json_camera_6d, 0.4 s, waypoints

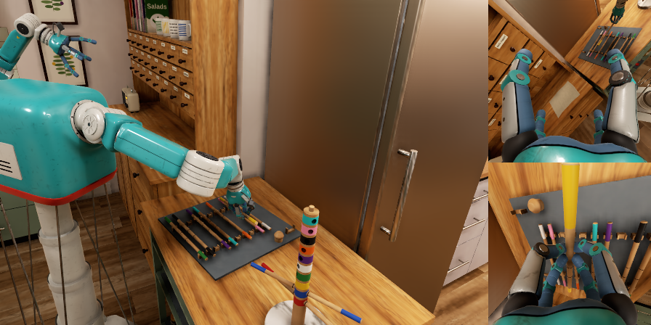R -2 183 1203, 20 80 57, -95 3 30, 13, tips 0 -13 123, 14 0 123, 0 13 123, -13 0 122. L -621 -407 1301, 82 47 33, 22 27 -94, 126, tips 0 73 123, 73 0 123, 0 -73 123, -73 0 123. Base. Camera 1628, 2 -91 -41
{"right": {"position": [-0.002, 0.183, 1.203], "rotation": [-0.219, 0.602, -0.768, -0.955, 0.031, 0.296], "gripper": 0.013, "thumb": [0.000, -0.013, 0.123], "index": [0.014, 0.000, 0.123], "middle": [0.000, 0.013, 0.123], "ring": [-0.013, 0.000, 0.122]}, "left": {"position": [-0.621, -0.407, 1.301], "rotation": [0.531, -0.839, -0.116, 0.219, 0.269, -0.938], "gripper": 0.126, "thumb": [0.000, 0.073, 0.123], "index": [0.073, 0.000, 0.123], "middle": [0.000, -0.073, 0.123], "ring": [-0.073, 0.000, 0.123]}, "base": [0.000, 0.000, 0.000]}

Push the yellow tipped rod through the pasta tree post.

{"right": {"position": [-0.014, 0.177, 1.112], "rotation": [-0.621, 0.596, -0.510, -0.696, -0.120, 0.708], "gripper": 0.000, "thumb": [0.000, 0.004, 0.113], "index": [-0.010, 0.000, 0.107], "middle": [0.001, -0.011, 0.106], "ring": [0.009, 0.000, 0.108]}, "left": {"position": [-0.622, -0.407, 1.301], "rotation": [0.531, -0.839, -0.116, 0.220, 0.269, -0.938], "gripper": 0.126, "thumb": [0.000, 0.073, 0.123], "index": [0.073, 0.000, 0.123], "middle": [0.000, -0.073, 0.123], "ring": [-0.073, 0.000, 0.123]}, "base": [0.000, 0.000, 0.000]}
